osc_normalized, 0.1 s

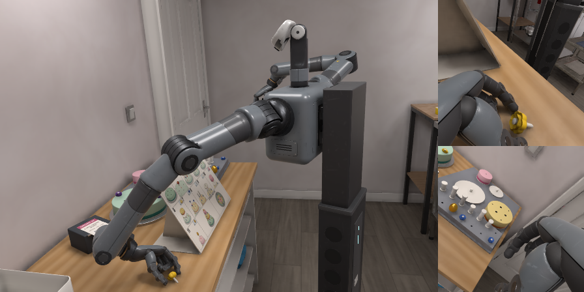R 458 -458 322, -1 0 -100, 90 43 -1, 22, tips 17 20 124, 26 73 125, 6 43 75, -13 40 67. L 243 544 12, -70 3 -71, -8 99 12, 22, tips 17 -20 123, 26 -73 125, 6 -44 75, -13 -40 67. Base. Camera -424 1127 671, 58 -76 -29, -81 -58 -8

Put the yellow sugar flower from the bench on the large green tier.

[0.000, 0.000, 0.000, 0.000, 0.000, 0.000, 0.53, 0.000, 0.000, 0.000, 0.000, 0.000, 0.000, 0.000, 0.000, 0.000, 0.000, 0.000, 0.000, -0.001, -0.001, 0.009, 0.005, -0.001, 0.004, 0.53, 0.000, 0.000, 0.000, 0.000, 0.000, 0.000, 0.000, 0.000, 0.000, 0.000, 0.000, 0.000, 0.000, 0.000, 0.000]
